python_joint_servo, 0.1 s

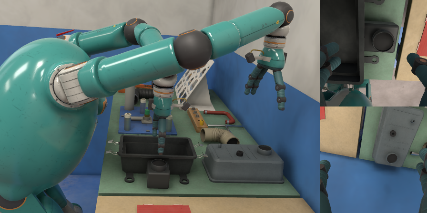R joints 131 70 -89 59 107 -105 -73, 589 -363 302, 0 0 -100, 0 100 0, 126, tips 0 -75 146, 12 74 147, -12 74 147. L joints 145 -3 -90 67 -58 76 -12, 306 -262 141, 0 1 -100, -28 -96 -1, 100, tips 0 59 146, 12 -58 146, -12 -58 147. Torso joints 409. Base. Camera -44 -1145 572, 34 88 -32, 94 -34 7
right.servo_j([2.292, 1.228, -1.556, 1.025, 1.874, -1.841, -1.266])
right.gripper.move(0.126)
right.move_thumb(0.000, -0.075, 0.146)
right.move_index(0.012, 0.074, 0.147)
right.move_middle(-0.012, 0.074, 0.147)
left.servo_j([2.536, -0.051, -1.574, 1.169, -1.013, 1.334, -0.206])
left.gripper.move(0.100)
left.move_thumb(0.000, 0.059, 0.146)
left.move_index(0.012, -0.058, 0.146)
left.move_middle(-0.012, -0.058, 0.147)
torso.move(0.409)
base.move(0.000, 0.000, 0.000)

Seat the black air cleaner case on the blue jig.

right.servo_j([2.290, 1.228, -1.556, 1.026, 1.874, -1.840, -1.266])
left.servo_j([2.530, -0.069, -1.582, 1.152, -1.020, 1.319, -0.208])
left.gripper.move(0.101)
left.move_thumb(0.000, 0.060, 0.146)
left.move_index(0.012, -0.058, 0.147)
left.move_middle(-0.012, -0.058, 0.146)
